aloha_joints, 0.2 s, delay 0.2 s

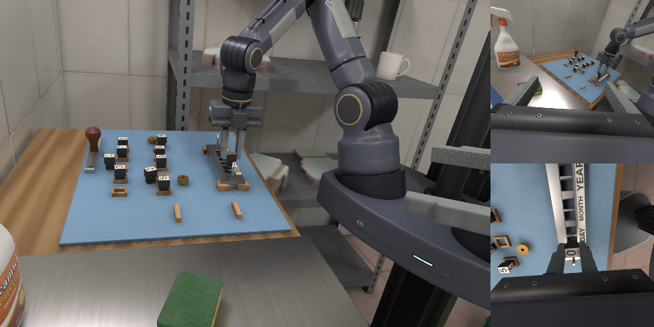R joints 94 23 80 123 -51 59 -51, 309 -366 78, -1 0 -100, -91 43 1, 23. L joints 15 14 2 117 68 69 56, 419 97 262, 22 -96 -18, -96 -25 15, 110. Torso joints 514. Base. Camera 813 219 416, -62 -66 -42, -76 64 12
[0.257, 0.249, 0.027, 2.050, 1.179, 1.208, 0.984, 1.00, 1.648, 0.395, 1.403, 2.148, -0.887, 1.031, -0.887, 0.21, 0.514, 0.000, 0.000, 0.000]

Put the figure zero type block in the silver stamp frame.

[0.257, 0.249, 0.027, 2.051, 1.179, 1.208, 0.984, 1.00, 1.605, 0.420, 1.349, 2.157, -0.927, 1.013, -0.855, 0.16, 0.514, 0.000, 0.000, 0.000]
